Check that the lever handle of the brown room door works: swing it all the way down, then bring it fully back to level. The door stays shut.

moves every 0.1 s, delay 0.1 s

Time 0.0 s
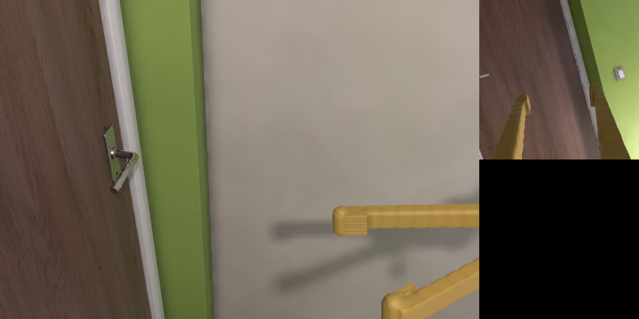C536 R535608346402512484514487402140

hold
R498501502
R494502506502500499500
R487503514504500498500
R480505522506500497493
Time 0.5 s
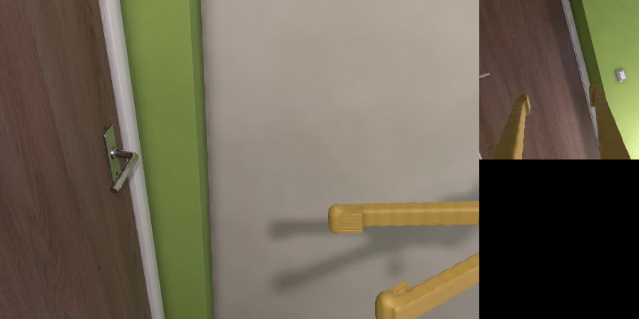C536 R534609348402513484514489402140

R473507529509500496500
R469508534512500494490
R468507537514500493500
R468506537515500493489
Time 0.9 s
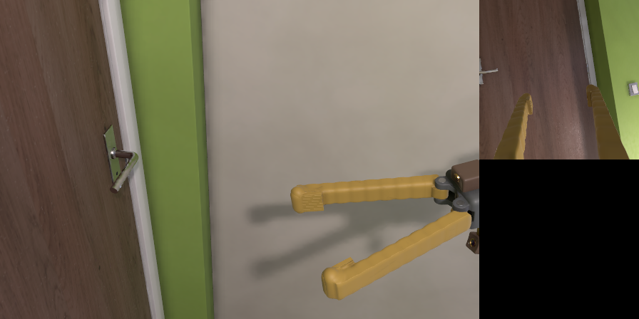C536 R521612361404523486515502401126

R469505534516500492500
R471504533516500492488
R473503532515499492500
R474504531515498492488
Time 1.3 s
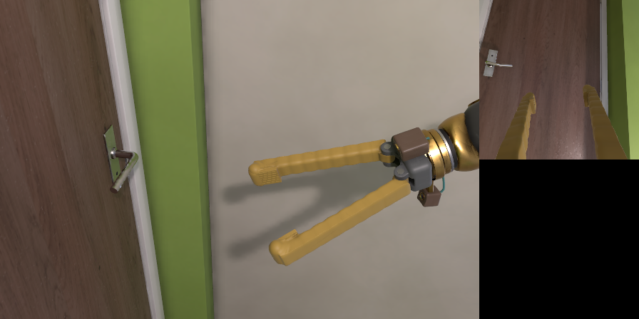C536 R508614377407536490519523405110

R475504530515497492500
R476503529515497492488
R476503528515497492500
R477502527515496492487
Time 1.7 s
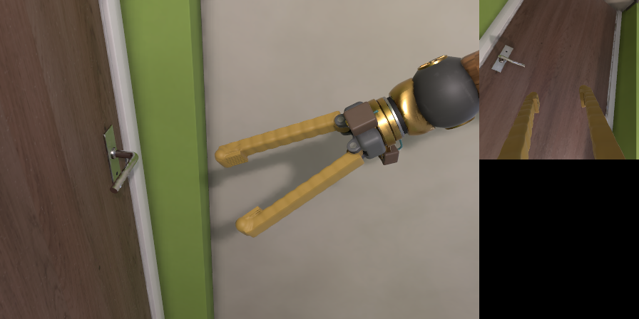C536 R497616390413550495528540413094

R478503527514495492500
R478503527514495492487
R477504527514495492500
R478503526513494492488
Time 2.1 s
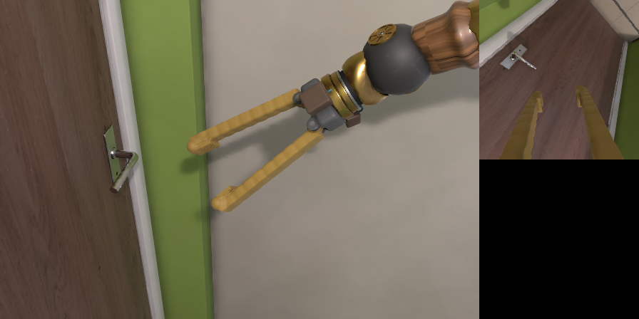C536 R488618402421561499541553426077

R478504525513493492500
R478505525513493492489
R478505525513493492500
R478506524513492492491
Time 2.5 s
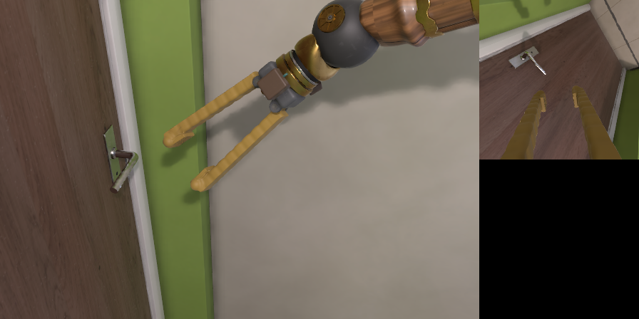C536 R478620413429571503556559442061

R477507524512491493500
R477508524512491493494
R476510524512490493500
R475512523511490493500
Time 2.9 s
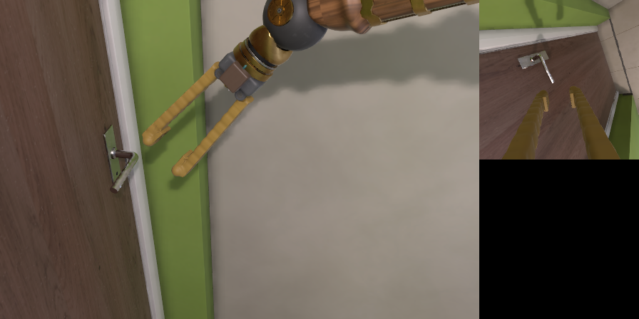C536 R468623424438578507571560462051

R474515522510490494500
R473517520510490495500
R476519516507493497500
R480518510504497500500
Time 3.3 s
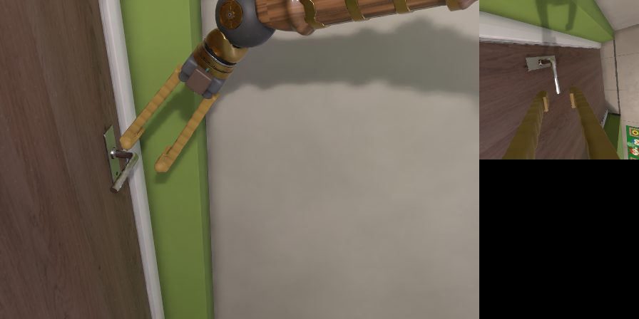C536 R456630433444583509581556483051

R487514506502499501500
R492510503
R496505501500500501500
hold
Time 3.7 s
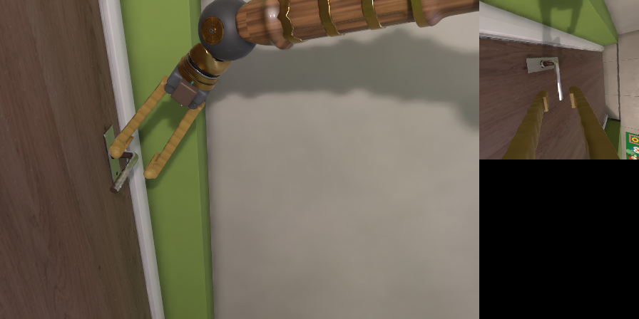C536 R451636436444582510581557485051

hold
hold
hold
R497504501
R493510503
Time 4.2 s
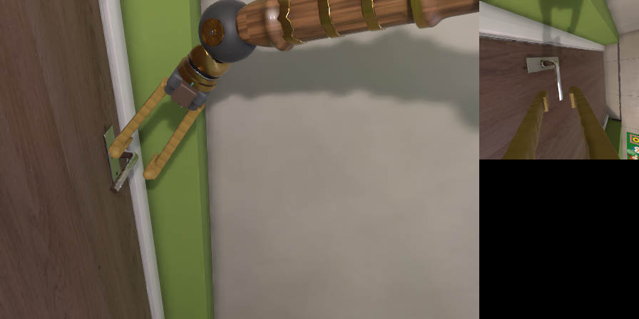C536 R451636436444582510581557485051

R487519504
R483524504500501500500
R483524504
R486520504500500501460
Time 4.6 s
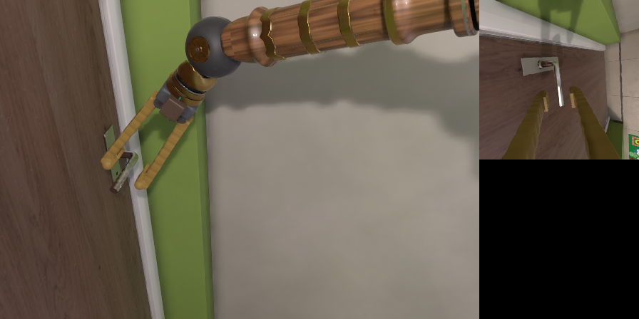C536 R445645437444582510581557485051

R490514502500500501460
R494508501500500500460
R497504501
R499501500500500500460
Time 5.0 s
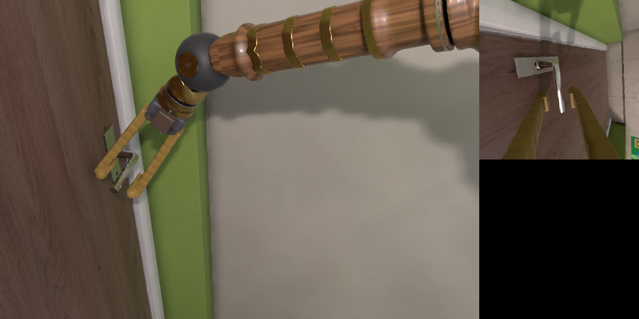C536 R441651439444582510581557485045

R500499500500500501460
hold
R501500500500500500500
hold
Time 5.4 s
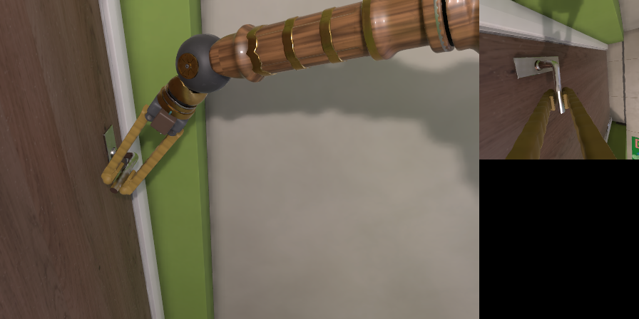C536 R441651439444582510581557485013

R499498500
hold
hold
R499500500503500499500
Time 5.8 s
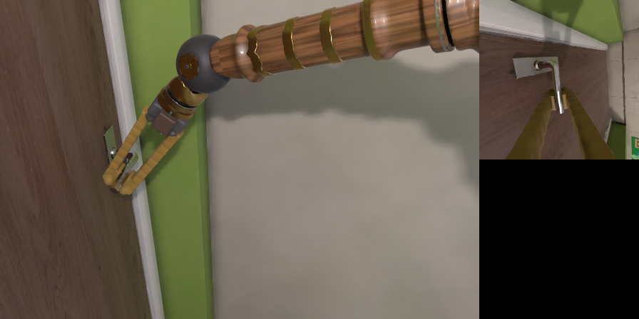C536 R441651439444582510581557485011

R499503501507500499500
R499506502511500498500
R498508503514500497500
R498510504517500497500
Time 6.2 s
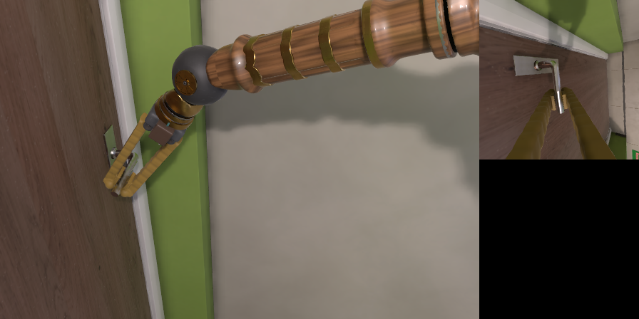C536 R441654439446581523582556493011

R498510505517500497500
R498509505516499497500
R498509506514499497500
R498509506514499496500
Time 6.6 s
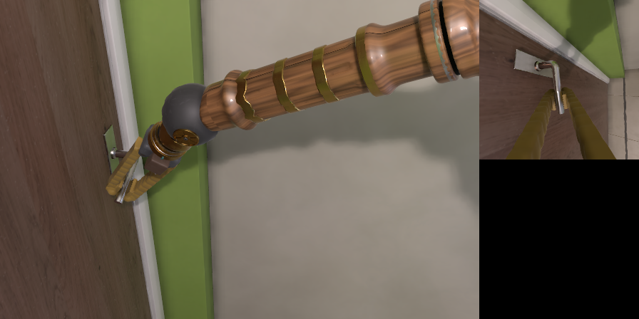C536 R442658441449576541584554505011

R498509507514499496500
R498508507513499496500
R498508507513499496500
R498507507512499496500
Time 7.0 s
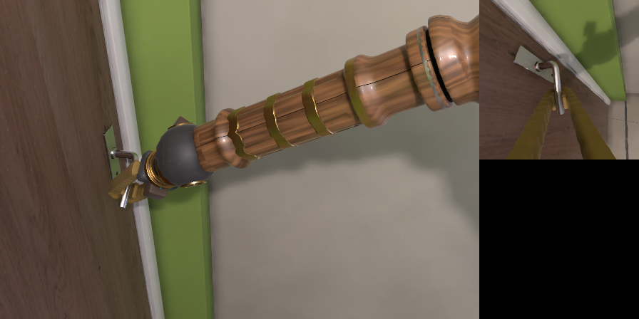C536 R442661444452566558586548516011

R498506507510499496500
R498505506509499496500
R498504505507499496500
R498504505506499496500
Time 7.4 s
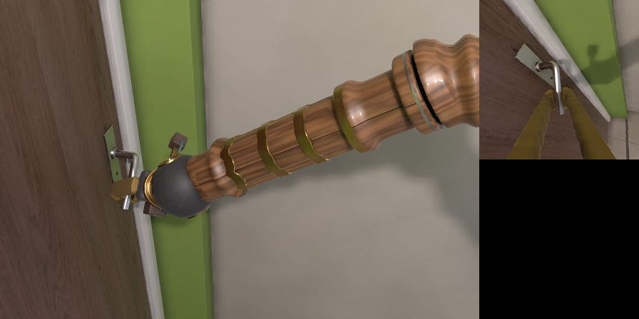C536 R442663445454558567587544522011

hold
R498504505504498496500
hold
hold
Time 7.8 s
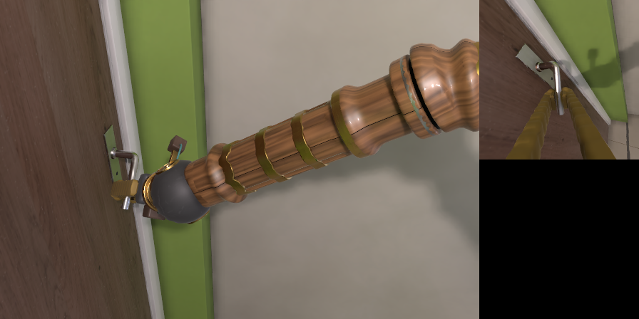C536 R442663445454557568587543523011

R497503503499498496500
R496501501495498497500
R496498498490497499500
R495494494486497501500
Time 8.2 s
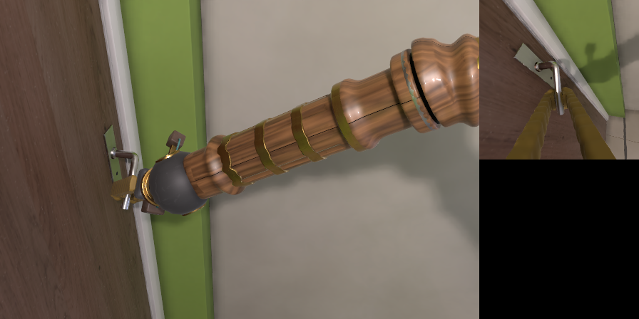C536 R442663445455561565588544520011

R495493494486498502500
R495492494487498503500
R495492495487498503500
R495491495487499503500
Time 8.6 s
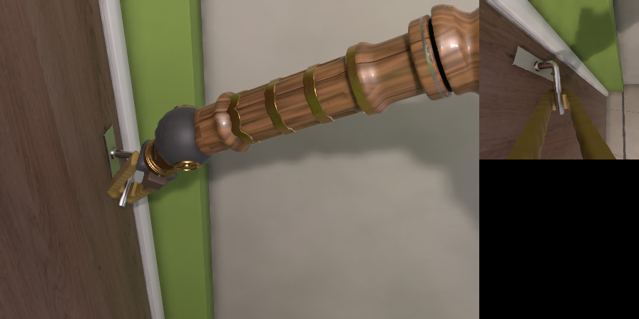C536 R442660442451574547586551509011

R496490495487499503500
R497490496487499503500
R497490496488500503500
R498490497489500502500
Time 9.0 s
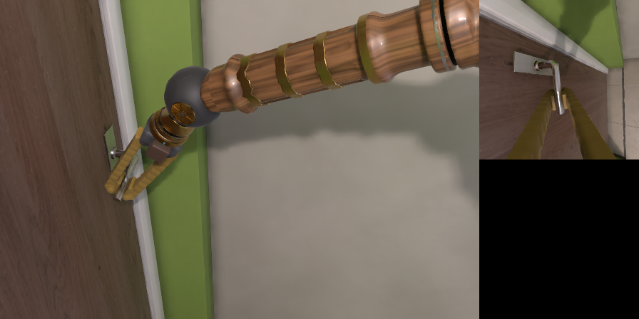C536 R441656440447580528583555497011

R499491498491500502500
R499493498494500501500
R500495499497500501500
R500496499498500500500
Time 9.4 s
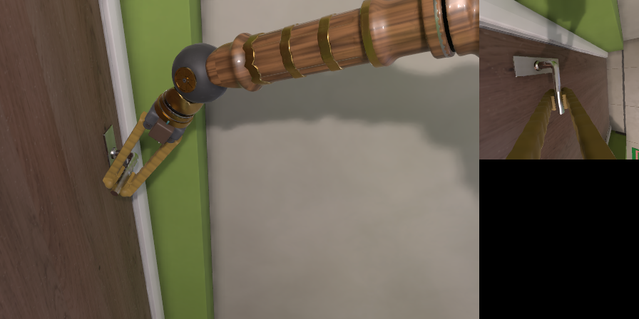C536 R441653439445582516581557488011

R500497499499500500500
R500497499499500500500
R500497499499500500500
R500497499499500500539
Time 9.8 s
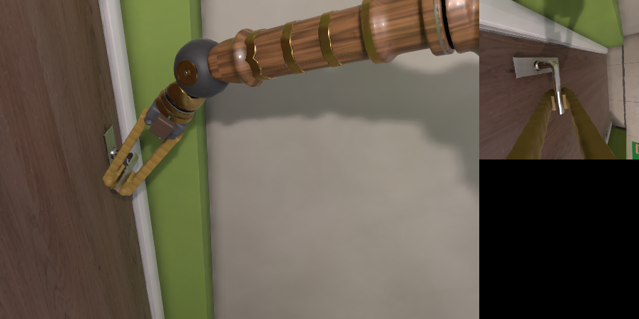C536 R441652439444582513581557486011

R500497499499500500500
R500497499499500500500
R500497499
hold
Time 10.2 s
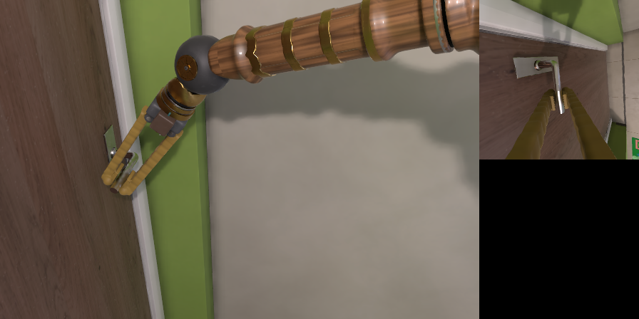C536 R441651438444582511581557485018

hold
hold
hold
hold
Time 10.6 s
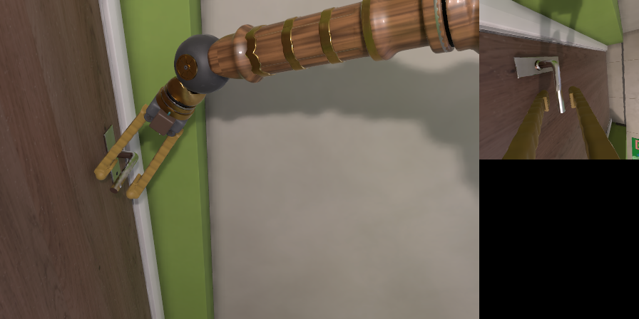C536 R441651438444582511581557485050

R501499500
R504495500
R509488499
R518478497
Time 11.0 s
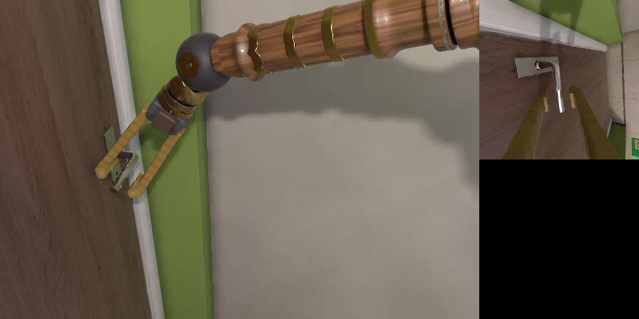C536 R442649438444582511581557485050

R527470495500500500540
R534467494500500500540
R538471493499500499540
R541475492499500499540
